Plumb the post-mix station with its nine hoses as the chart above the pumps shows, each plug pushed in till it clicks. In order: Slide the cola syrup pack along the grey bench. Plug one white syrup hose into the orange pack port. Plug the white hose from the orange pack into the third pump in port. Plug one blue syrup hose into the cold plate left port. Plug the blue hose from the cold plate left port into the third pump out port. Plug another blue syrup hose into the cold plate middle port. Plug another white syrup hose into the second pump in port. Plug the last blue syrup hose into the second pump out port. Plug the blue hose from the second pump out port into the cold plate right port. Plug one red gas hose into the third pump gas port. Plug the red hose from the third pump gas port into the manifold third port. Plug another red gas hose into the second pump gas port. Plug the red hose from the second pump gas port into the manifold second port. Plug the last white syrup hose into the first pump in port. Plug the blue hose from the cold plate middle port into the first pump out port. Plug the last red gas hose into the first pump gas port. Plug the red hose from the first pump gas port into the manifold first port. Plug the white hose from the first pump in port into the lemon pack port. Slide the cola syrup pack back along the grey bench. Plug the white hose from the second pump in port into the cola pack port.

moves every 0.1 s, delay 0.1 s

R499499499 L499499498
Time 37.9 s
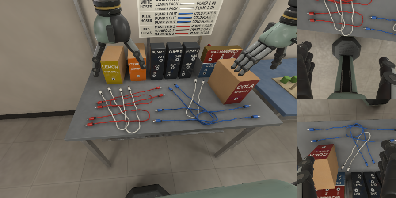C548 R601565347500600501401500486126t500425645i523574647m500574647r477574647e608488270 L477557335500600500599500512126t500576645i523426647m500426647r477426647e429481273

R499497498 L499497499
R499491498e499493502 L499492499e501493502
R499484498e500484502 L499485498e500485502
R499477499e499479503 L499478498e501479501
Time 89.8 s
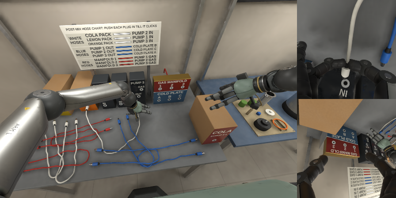C548 R584601350455574549426500433075t500453645i523602629m500546646r477602629e645553246 L481675372514595528403520483002t500511628i523419644m500491631r477419645e420574307

Li500499499
hold
Li500502501r500494496
L499499499
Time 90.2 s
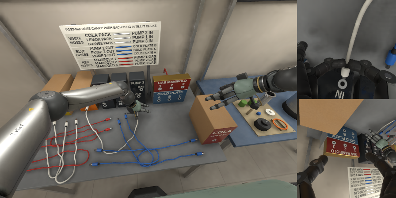C548 R583602350455574549426500433075t500453645i523602629m500546646r477602629e645553245 L480676375514595528404520481002t500511628i523420644m500491631r477417644e421575307

hold
L499499502
L498498507499501500500
L498497511498502499500
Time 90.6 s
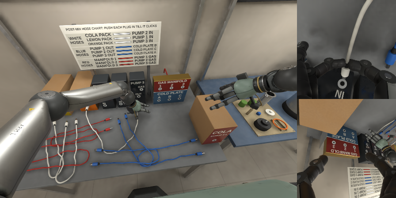C548 R584602350455574549426500433075t500453645i523602629m500546646r477602629e645553245 L480676375514595528404520482002t500511628i523421645m500491631r477417643e422575307

L498497512498502499500
L498497511
L498497508
L499498506
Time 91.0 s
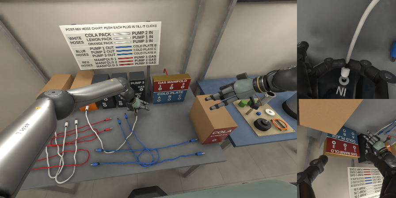C548 R583602350455574549426500433075t500453645i523602629m500546646r477602629e645553245 L479676380516596525404520483002t500511628i523421645m500491631r477417643e427575308

L498499505
L498499504502501501500
L499499503506501501500
L499498503508501500500t500489494m500519488e491498500
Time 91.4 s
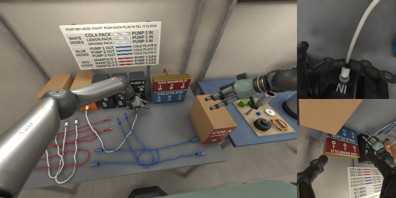C548 R583602350455574549426500433075t500453645i523602629m500546646r477602629e645553245 L479676383515595526403520484002t500511628i523421645m500491631r477417643e429575308

L498498503507501500500t500487492m500522484
L498498504505501500500t500485490m500524481
L498498506503500500500t500483488m500527478
L497497510t500481487m500529475
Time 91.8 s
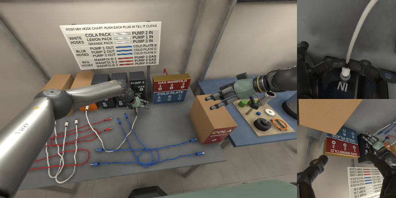C548 R584601350455574549426500433075t500453645i523602629m500546646r477602629e645553246 L479676384515593534403521488002t500511628i523421645m500492631r477417643e425574308

L497496510t500480485m500531472
L497495511
L496495514
L496495514
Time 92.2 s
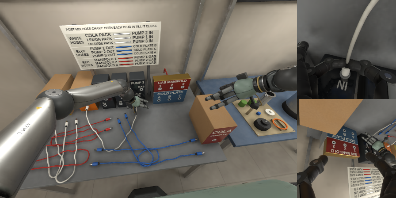C548 R584601350455574549426500433075t500453645i523602629m500546646r477602629e645553246 L478676386515593534403520488002t500511628i523421645m500492631r477417643e427575309

L497496511
L497496508
L498496504
L499497501
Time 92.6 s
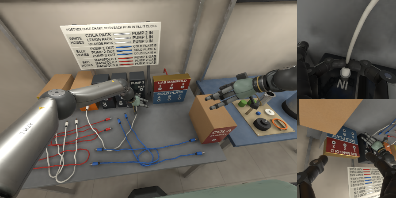C548 R583601350455574549426500433075t500453645i523602629m500546646r477602629e645553247 L478676388515593534403520488002t500511628i523421645m500492631r477417643e428575309

L500497499
L500497499
L500497500
L500497501
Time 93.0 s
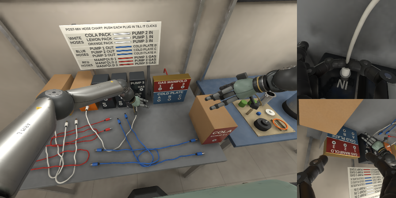C548 R583602350455574549426500433075t500453645i523602629m500546646r477602629e645553245 L478676386515592535403520487002t500511628i523421645m500492631r477417643e426575308

hold
hold
hold
L500498501t500482487i500498499m500528476r500494496
L501499501500500500500t500493494i500489494m500514488r500493495
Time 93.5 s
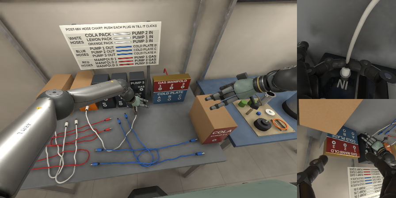C548 R584601350455574549426500433075t500453645i523602629m500546646r477602629e645553246 L478676387515593535403520487002t500511628i523421645m500492631r477417643e427575308

Lt500506500i500485491m500495498r500487491
Lt500511502i500481487m500488500r500482487
Lt500512502i500484488m500486500r500483487
L499498499t500511502m500489501r500489491
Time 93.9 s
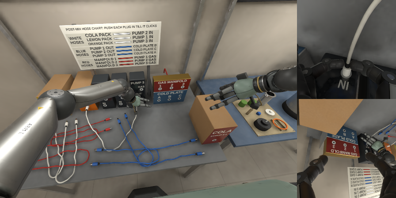C548 R584601350455574549426500433075t500453645i523602629m500546646r477602629e645553246 L479676387515593535403520487013t500517628i523405635m500486630r477405636e427575308

L499493493t500505500m500496500r500496497
L498487488t500501500r500498498
L497482484t500499500
L497481482
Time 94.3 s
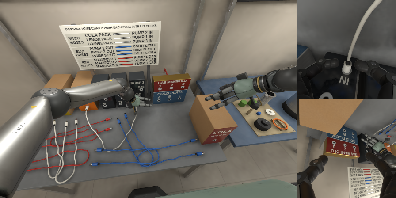C548 R583602350455574549426500433075t500453645i523602629m500546646r477602629e645553245 L479672384515592535403520487027t500523629i523398629m500479630r477399630e424573308

L497483485t500499500
L498487489
L499493493
hold
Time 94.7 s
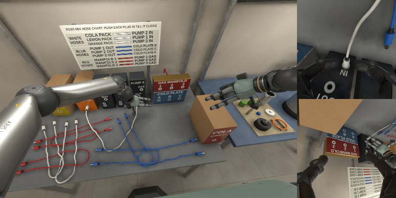C548 R584601350455574549426500433075t500453645i523602629m500546646r477602629e645553245 L478666379515592535403520487026t500523629i523397629m500479630r477397629e417570307

hold
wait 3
L498499499
hold
hold
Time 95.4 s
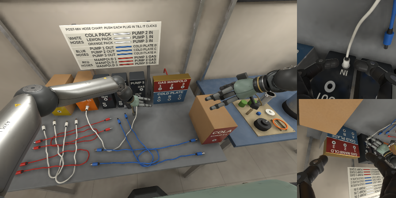C548 R583601350455574549426500433075t500453645i523602629m500546646r477602629e645553245 L478666378515593535403520487026t500523629i523397629m500479630r477397629e416569307

hold
R488506504499500500500m500496498 L496490491
R476514509497500500500t500503498m500493493 L491480483501501501500
R465520512496501499500t500507493m500490489 L481472480502503501500e472479493
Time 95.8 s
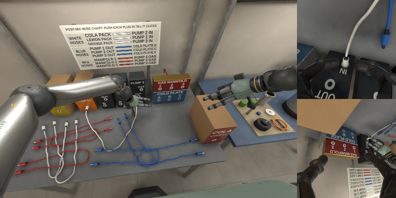C548 R580604351455575548426499432073t500453645i523602629m500543645r477602629e644553247 L477663376515592535403520487026t500523629i523397629m500479630r477397629e414568307

R458523512495501499500t500510488m500490486 L473468478503505502500e464476488
R453525510495502499500t500511485m500490490 L466468478503506502500
R451526508496502499500t500510489m500490495 L462469478504507502500
R450525504497502499500t500507494m500490499 L459471480505507503500
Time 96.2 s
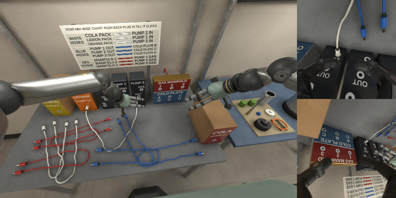C548 R562615357456579543425494434048t500465633i523602629m500530631r477602629e641552265 L465650367515591538402518496026t500523629i523397629m500479630r477397629e399560301

R451523503498503499500t500504498m500495500 L459473479505507503500
R450523502498503499500t500503500m500495500 L459475478504508502500e461484467
R449524501497503499500t500505501 L458475477504508502500
R450523500498503499500t500507501 L459476478505508501500
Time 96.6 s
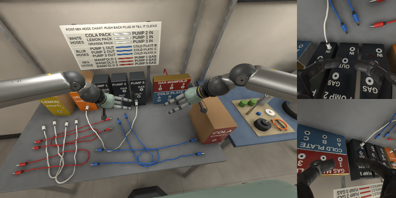C548 R541626358459581541422492438034t500471628i523602629m500523631r477602629e633555285 L448639359516589543401514508026t500523629i523397629m500479630r477397629e381553288

R449523500498504499500t500507498i500498502m500492496r500498502e462509545 L458475478505508501500
R451522499498504499500t500501500i500501500m500499500r500501500 L458476478505508501500
R450522500498503499500t500502500 L458475479505508501500
R450524499498503499500t500503499i500498501m500494498r500498501 L458475478505508501500
